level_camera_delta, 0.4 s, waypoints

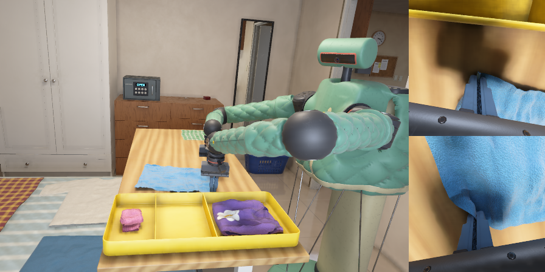R 61 532 1259, 0 100 0, -100 0 -4, 3. L 72 532 1042, -1 100 0, -100 -1 -3, 3. Base. Camera 546, 2 28 96, 100 -7 0

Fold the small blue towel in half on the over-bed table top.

R497502500500500500502 L498502500500500500502 B500500500
